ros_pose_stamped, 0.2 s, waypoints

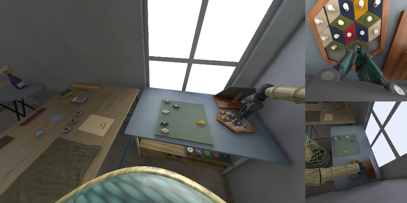R 903 -357 63, 0 1 -100, 100 9 0, 9. Camera 125 36 669, 67 33 -67, 45 -89 0
pose: {position: {x: 0.9034, y: -0.3567, z: 0.0627}, orientation: {x: -0.673, y: -0.740, z: -0.003, w: 0.003}}
gripper: {position: 0.0089}

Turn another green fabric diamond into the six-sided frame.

pose: {position: {x: 0.9050, y: -0.3576, z: 0.0536}, orientation: {x: -0.676, y: -0.737, z: -0.003, w: 0.003}}
gripper: {position: 0.0001}
